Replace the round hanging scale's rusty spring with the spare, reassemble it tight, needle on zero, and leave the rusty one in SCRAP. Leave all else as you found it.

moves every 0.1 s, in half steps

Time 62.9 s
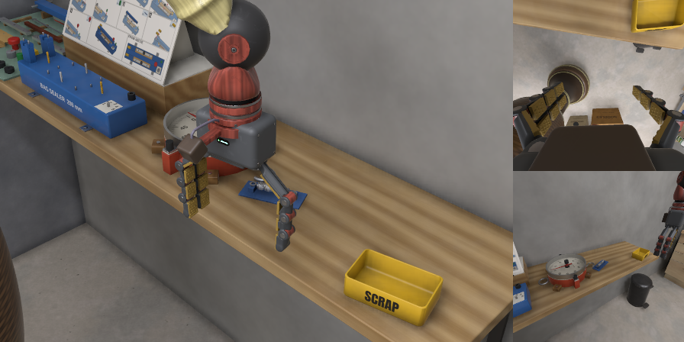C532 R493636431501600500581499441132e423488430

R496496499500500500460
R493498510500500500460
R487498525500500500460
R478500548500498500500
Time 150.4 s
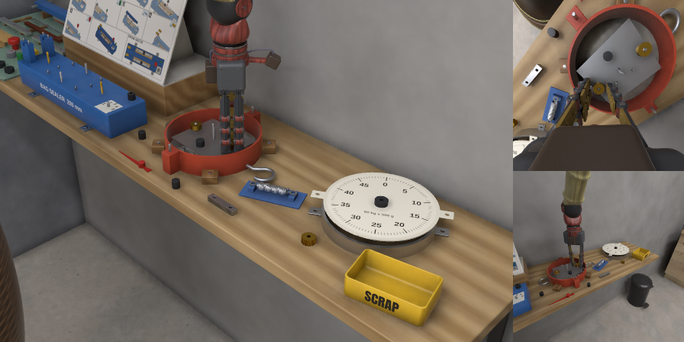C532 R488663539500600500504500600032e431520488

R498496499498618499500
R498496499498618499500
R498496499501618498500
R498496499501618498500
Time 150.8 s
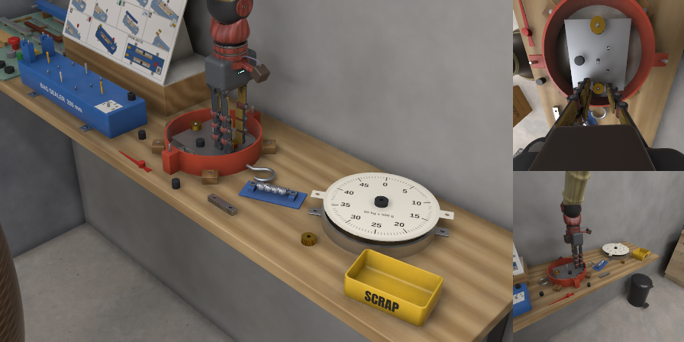C532 R488662539500600500577500564032e431520488

R498496496500618500500
R500496497498616499500
R498496499498616499500
R497498500500618500500
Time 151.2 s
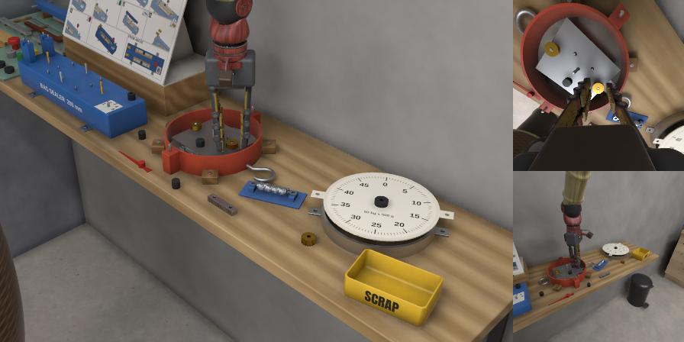C532 R488662539500600500599500486032e431520488

R498496499500618500500
R500496497500618500500
R498496499500618500500
R497498498500618500485
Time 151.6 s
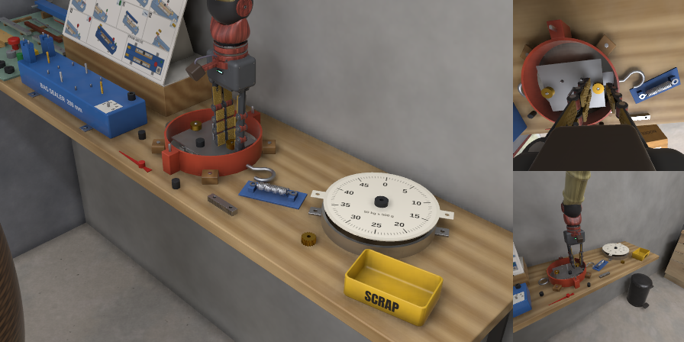C532 R488662539500600500556500417032e431520488

R498496499498616499500
R498496499498610499500
R498496499500572500500
hold
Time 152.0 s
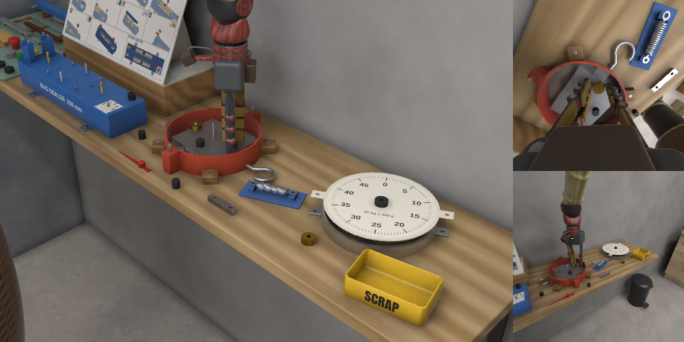C532 R488662539500600500488500401031e431520488

R498496499500504500500
R498496499
hold
hold
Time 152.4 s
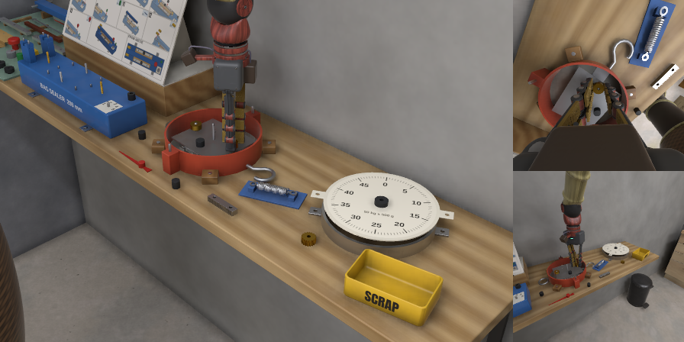C532 R488662539500600500486500401022e431520488

R497496498500454500500
R497496498500408500500
R498496499500384500500
R498496499502382501500
